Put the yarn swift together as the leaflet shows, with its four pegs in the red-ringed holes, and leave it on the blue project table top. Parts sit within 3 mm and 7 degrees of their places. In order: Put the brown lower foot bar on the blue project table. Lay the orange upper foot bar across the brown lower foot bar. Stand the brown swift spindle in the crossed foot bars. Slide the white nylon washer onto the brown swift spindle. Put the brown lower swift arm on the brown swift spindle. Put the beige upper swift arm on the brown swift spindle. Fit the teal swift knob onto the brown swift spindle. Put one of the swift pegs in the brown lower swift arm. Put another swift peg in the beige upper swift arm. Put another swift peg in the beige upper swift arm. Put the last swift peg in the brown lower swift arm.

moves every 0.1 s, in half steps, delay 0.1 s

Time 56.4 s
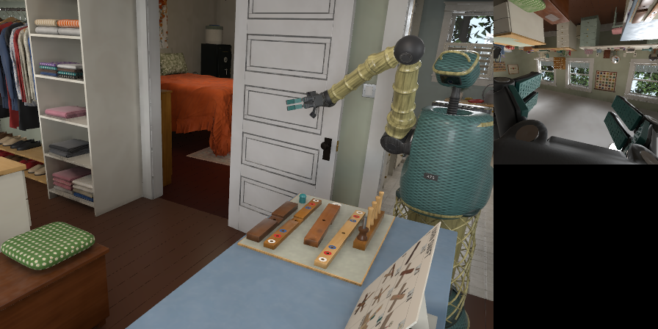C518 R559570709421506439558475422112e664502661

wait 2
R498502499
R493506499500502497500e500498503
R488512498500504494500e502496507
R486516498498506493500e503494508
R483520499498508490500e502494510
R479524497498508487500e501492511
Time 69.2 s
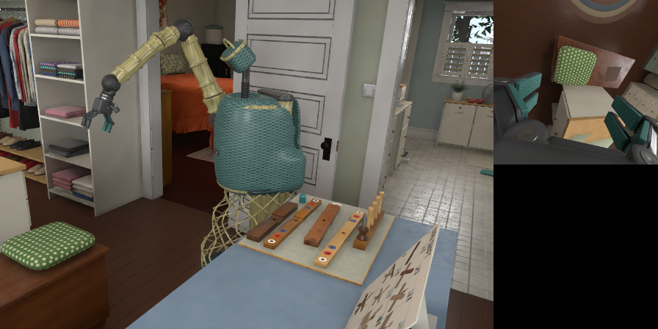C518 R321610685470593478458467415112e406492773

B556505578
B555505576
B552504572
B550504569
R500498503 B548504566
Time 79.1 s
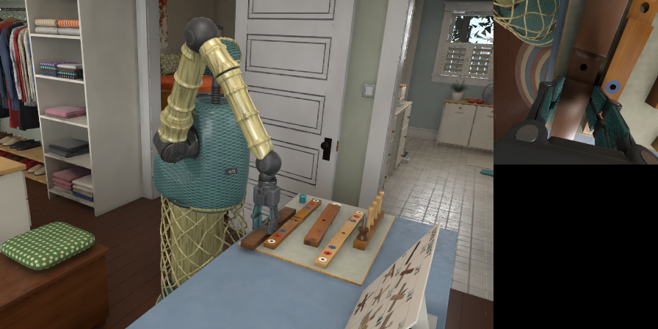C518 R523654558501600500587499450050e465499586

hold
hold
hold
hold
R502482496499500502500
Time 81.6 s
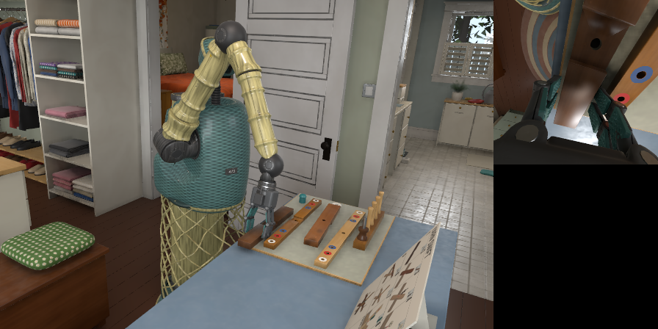C518 R518656552485596475587500450060e489501609

hold
R501502498500502500460
R501502498500502500460
R503502499500500500460
R503504499500500500490
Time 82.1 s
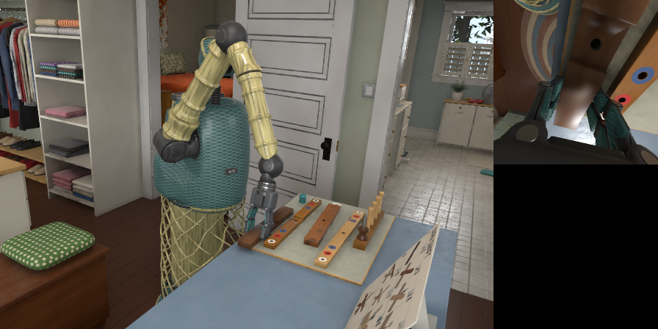C518 R517657552485596475586500449050e489501609

R503504499500500500490
R503504499500500500490
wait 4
R502486496
R501466492
R500444478503504499500
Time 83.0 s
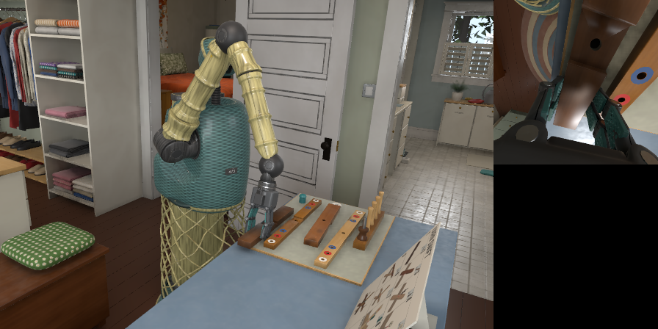C518 R518654552485595474586500449050e486499610

R498434458503512499500
R494454426500520500500
R492482406500526500500
R492498395502528501500
R491500392500530500500
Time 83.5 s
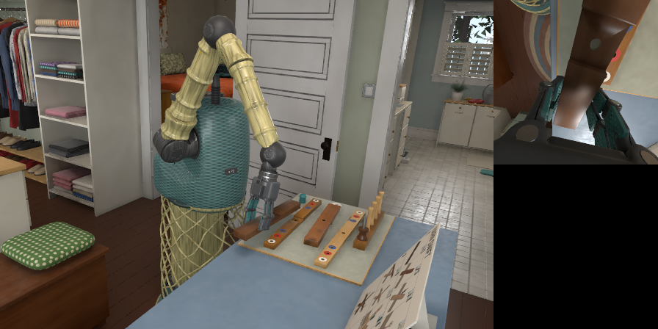C518 R516642535481596478577500436050e479499599

R491500392498530499500
R492500395498528499500
R490502394500528500500
R489502391500528500500
R491502392498528499500
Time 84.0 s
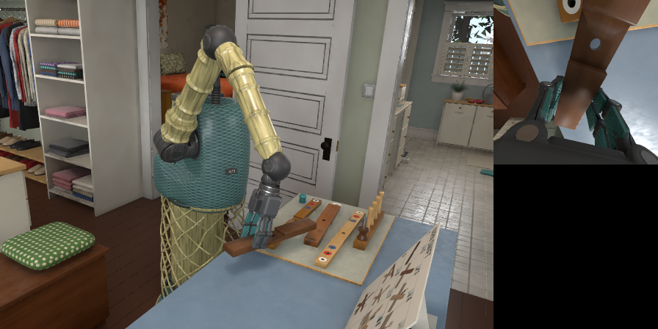C518 R513642506476596485555501417050e481509580

R492502395497528501500e499520471
R492506395497528501500e501522468
R494514400498526499500e496524464
R496538422498520499500e497524471
R497558449498512499500e500520478
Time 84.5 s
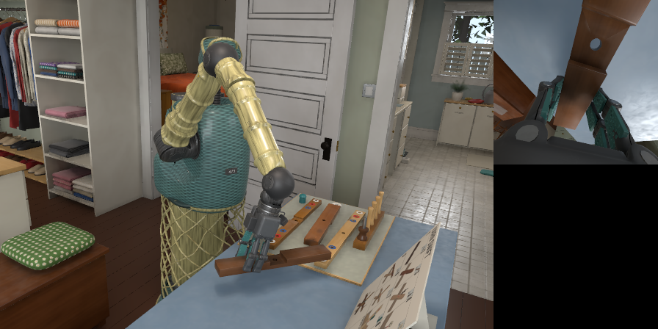C518 R510644478472595491531500405050e484524563

R500558474498506499500e500506494
R502544490e497490507
R503526499e491478516
R503510499501498498500e487468521
hold
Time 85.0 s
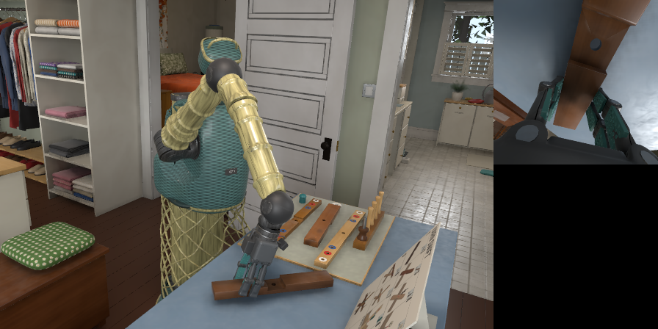C518 R509655473471595492527500404050e487530559

hold
hold
R503514499501500498500
R503522499502500496500
R502520496
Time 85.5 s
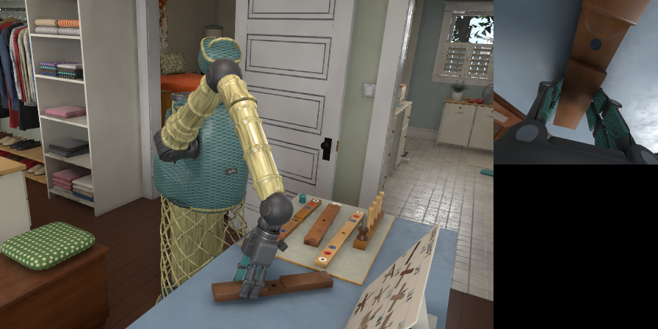C518 R509658473472596492527500404050e486531558

R502510496500500500516
hold
hold
hold
hold
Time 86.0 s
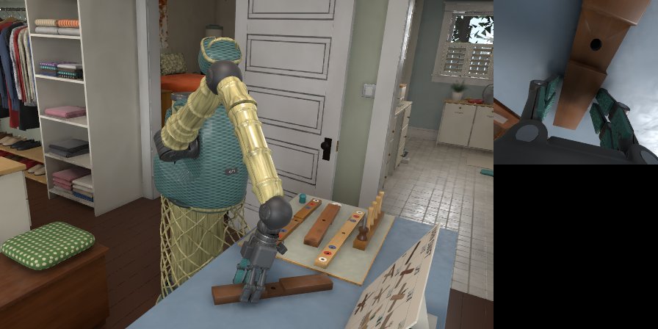C518 R509659473472596492527500404066e487532557

hold
Re473464517
Re449462503
Re434464492
Re430466490
Re428470490
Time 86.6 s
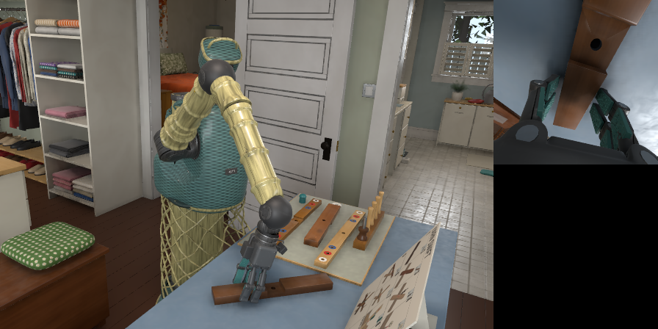C518 R509659473472596492527500404066e477532551

Re426472486
R502506496e426476486
R502506496e424480485
Re422484485
Re422486485
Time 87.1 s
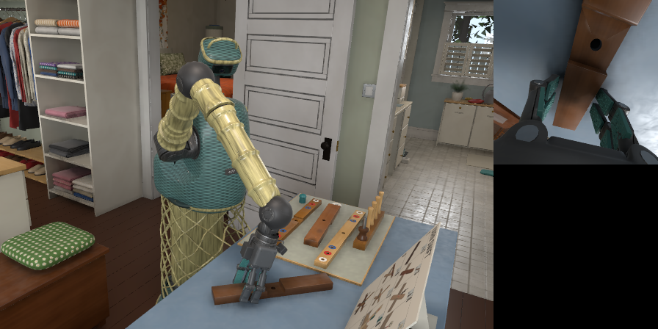C518 R509659473472596492527500404066e461535542

Re422490485
Re422494485
Re423500483
R503504497e421504482
Re421508482
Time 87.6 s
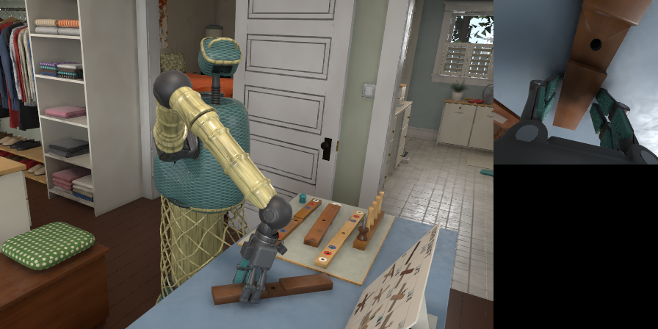C518 R509659473472596492527500404066e446543533

Re423512483
Re423516483
Re424520484
Re426524484
R502506496500500500500e428528485
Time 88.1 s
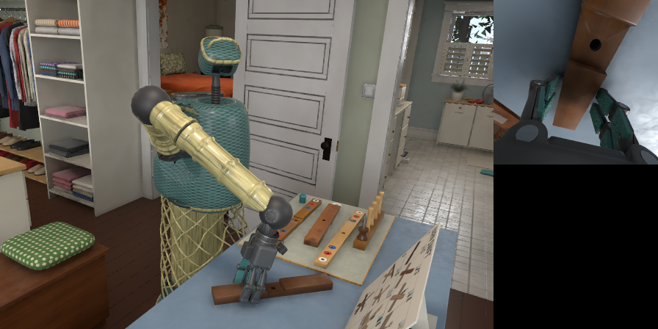C518 R509659473472596492527500404066e432555524

Re430530486
R503502499e436530488
R503486499e446506499
R503466499500502500500e459476511
R514444512502512496500e464456518
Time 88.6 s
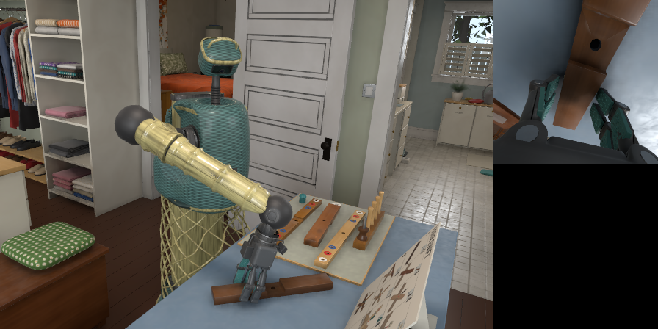C518 R509656473473596492527500404066e424563521

R524436530502522494500e469448522
R532456542501530492500e474454521
R536482548501534492500e476466516
R539496551501536492500e479470515
R541500552500538489500e479470515
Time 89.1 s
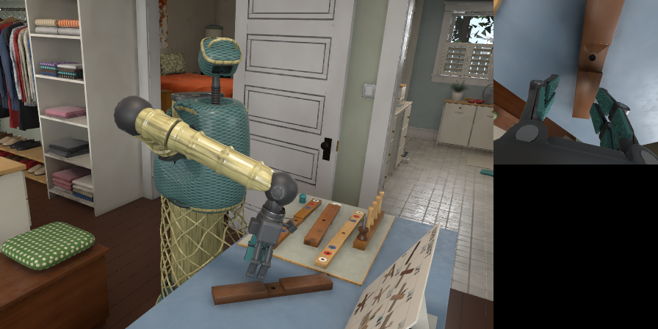C518 R517644484478598499503499400066e425557523

R539500551500538489500e477470514
R539498551500538489500e477468514
R540500549498536488500e478466517
R539502551498536490500e480466517
R539500551498538490500e482464518
